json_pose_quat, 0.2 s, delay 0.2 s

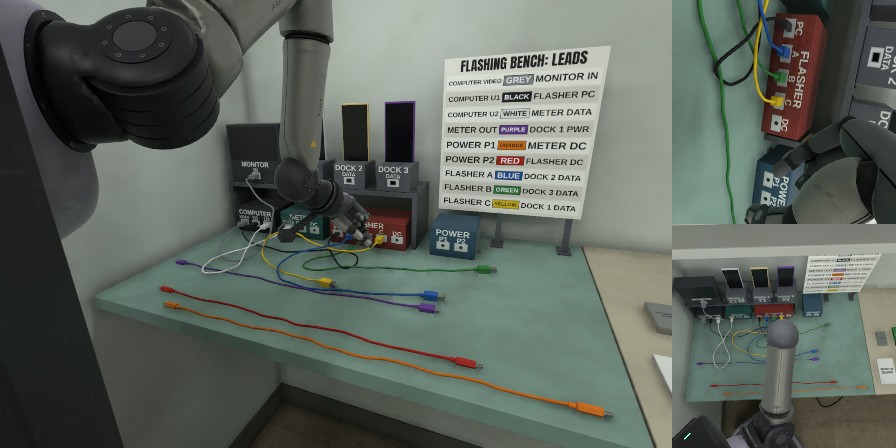R 319 -418 103, -13 -66 -74, 98 -20 0, 16, tips 13 19 105, 13 59 105, 6 37 62, -8 34 55. Base. Camera -330 -268 362, 94 -13 -33, -16 -99 -5
{"arm": {"position": [0.319, -0.418, 0.103], "rotation": [0.226, 0.724, 0.590, -0.278], "gripper": 0.016, "thumb": [0.013, 0.019, 0.105], "index": [0.013, 0.059, 0.105], "middle": [0.006, 0.037, 0.062], "ring": [-0.008, 0.034, 0.055]}, "base": [0.000, 0.000, 0.000]}

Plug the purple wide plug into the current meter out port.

{"arm": {"position": [0.225, -0.478, 0.074], "rotation": [0.184, 0.805, 0.463, -0.322], "thumb": [0.013, 0.020, 0.105], "index": [0.013, 0.060, 0.105], "middle": [0.006, 0.036, 0.061]}}
